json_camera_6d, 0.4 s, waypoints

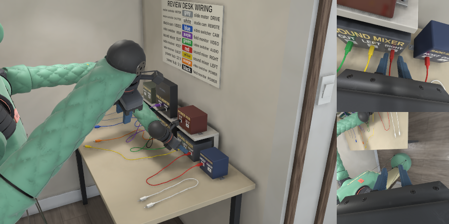R -124 6 882, -14 59 79, 52 73 -45, 30. L 81 195 1650, 65 52 55, 43 35 -83, 25. Base. Camera 890, -1 -92 -39
{"right": {"position": [-0.124, 0.006, 0.882], "rotation": [0.844, -0.347, 0.408, 0.517, 0.727, -0.451], "gripper": 0.030}, "left": {"position": [0.081, 0.195, 1.650], "rotation": [0.626, -0.780, 0.001, 0.431, 0.346, -0.834], "gripper": 0.025}, "base": [0.000, 0.000, 0.000]}

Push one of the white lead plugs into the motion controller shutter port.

{"right": {"position": [-0.124, 0.006, 0.881], "rotation": [0.844, -0.348, 0.408, 0.518, 0.727, -0.451], "gripper": 0.030}, "left": {"position": [0.034, 0.172, 1.581], "rotation": [0.759, -0.631, -0.162, 0.122, 0.382, -0.916], "gripper": 0.025}, "base": [0.000, 0.000, 0.000]}
